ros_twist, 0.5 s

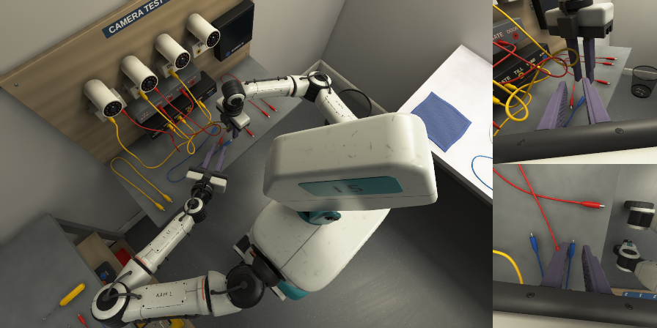R 466 -101 78, -1 3 -100, -100 4 1, 26. L 425 4 144, 51 -79 -34, -84 -54 -1, 28. Base. Camera 107 223 1038, 22 -27 -94, -69 -72 4

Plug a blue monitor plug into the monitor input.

right_twist: {linear: {x: 0.005, y: 0.002, z: -0.057}, angular: {x: -0.03, y: 0.01, z: -0.03}}
right_gripper: {position: 0.026}
left_twist: {linear: {x: -0.033, y: -0.007, z: -0.047}, angular: {x: 0.00, y: 0.01, z: -0.19}}
left_gripper: {position: 0.028}
cmd_vel: {linear: {x: 0.000, y: 0.000}, angular: {z: 0.000}}
